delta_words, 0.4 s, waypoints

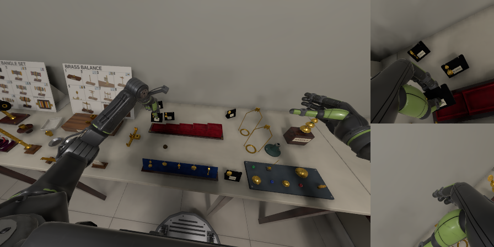R 367 242 311, -62 20 76, 77 0 64, 96, tips 15 -12 123, 21 106 124, 4 106 125, -13 107 122, -28 104 102. L -156 462 494, 11 98 -16, 9 -17 -98, 4, tips 15 -35 124, 24 -53 126, 6 -55 125, -10 -42 56, -22 -41 51. Base. Camera 552, 0 73 68, 100 0 0

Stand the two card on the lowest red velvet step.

R right 0t500500500 L right 2 up 1 near 9 tipaway 9 cw 5 tipright 1 close 4t501488496i499506497m500505498r500500500l500500500 B500500500
